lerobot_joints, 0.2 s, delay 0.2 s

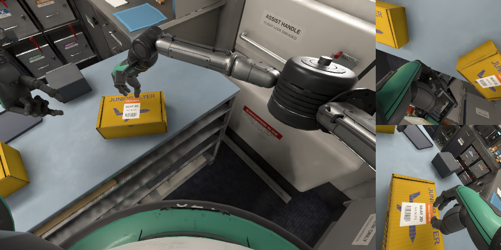R joints 72 -4 -85 62 72 -51 -4, 474 217 118, 0 -2 -100, 36 93 -2, 24, tips 15 31 124, 24 69 126, 7 70 127, -10 40 66, -22 39 60. L joints -36 110 12 91 137 -83 96, 354 364 189, -11 -90 -41, 39 -42 82, 16, tips 14 -25 124, 15 -69 125, 7 -43 74, -10 -40 66, -21 -39 60. Torso joints 363. Base. Head 4 56. Camera 83 7 557, 54 4 -84, 7 -100 0
{"right_j1.pos": 72.1, "right_j2.pos": -4.1, "right_j3.pos": -84.6, "right_j4.pos": 62.2, "right_j5.pos": 71.6, "right_j6.pos": -50.9, "right_j7.pos": -3.8, "right_grip.pos": 25, "right_thumb_x.pos": 14.7, "right_thumb_y.pos": 31.0, "right_thumb_z.pos": 124.0, "right_index_x.pos": 24.5, "right_index_y.pos": 69.3, "right_index_z.pos": 126.3, "right_middle_x.pos": 6.7, "right_middle_y.pos": 70.3, "right_middle_z.pos": 127.4, "right_ring_x.pos": -10.0, "right_ring_y.pos": 40.1, "right_ring_z.pos": 66.0, "right_little_x.pos": -21.7, "right_little_y.pos": 39.2, "right_little_z.pos": 59.6, "left_j1.pos": -36.0, "left_j2.pos": 110.0, "left_j3.pos": 11.5, "left_j4.pos": 91.0, "left_j5.pos": 137.2, "left_j6.pos": -82.9, "left_j7.pos": 96.2, "left_grip.pos": 17, "left_thumb_x.pos": 14.5, "left_thumb_y.pos": -25.0, "left_thumb_z.pos": 124.0, "left_index_x.pos": 15.1, "left_index_y.pos": -68.7, "left_index_z.pos": 124.9, "left_middle_x.pos": 6.7, "left_middle_y.pos": -43.0, "left_middle_z.pos": 74.1, "left_ring_x.pos": -9.8, "left_ring_y.pos": -40.1, "left_ring_z.pos": 65.9, "left_little_x.pos": -21.1, "left_little_y.pos": -39.0, "left_little_z.pos": 59.5, "t1.pos": 363.3, "forward.pos": 0.0, "left.pos": 0.0, "turn_left.pos": 0.0, "pan.pos": 3.8, "tilt.pos": 56.0}

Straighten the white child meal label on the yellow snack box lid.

{"right_j1.pos": 72.0, "right_j2.pos": 22.0, "right_j3.pos": -83.8, "right_j4.pos": 92.4, "right_j5.pos": 73.3, "right_j6.pos": -49.5, "right_j7.pos": -2.4, "right_grip.pos": 36, "right_thumb_x.pos": 14.6, "right_thumb_y.pos": 19.8, "right_thumb_z.pos": 124.1, "right_index_x.pos": 23.7, "right_index_y.pos": 74.7, "right_index_z.pos": 125.4, "right_middle_x.pos": 6.7, "right_middle_y.pos": 74.2, "right_middle_z.pos": 125.5, "right_ring_x.pos": -10.0, "right_ring_y.pos": 40.0, "right_ring_z.pos": 66.2, "right_little_x.pos": -20.9, "right_little_y.pos": 39.1, "right_little_z.pos": 59.6, "left_j1.pos": -36.0, "left_j2.pos": 109.9, "left_j3.pos": 11.4, "left_j4.pos": 91.0, "left_j5.pos": 137.1, "left_j6.pos": -82.9, "left_j7.pos": 96.1, "left_grip.pos": 17, "left_thumb_x.pos": 14.6, "left_thumb_y.pos": -24.7, "left_thumb_z.pos": 124.1, "left_index_x.pos": 15.0, "left_index_y.pos": -68.8, "left_index_z.pos": 124.9, "left_middle_x.pos": 6.6, "left_middle_y.pos": -42.7, "left_middle_z.pos": 73.7, "left_ring_x.pos": -9.8, "left_ring_y.pos": -40.3, "left_ring_z.pos": 65.2, "left_little_x.pos": -20.8, "left_little_y.pos": -38.9, "left_little_z.pos": 59.6, "t1.pos": 363.5, "forward.pos": -0.3, "left.pos": -0.3, "turn_left.pos": 0.0, "pan.pos": 3.8, "tilt.pos": 56.0}
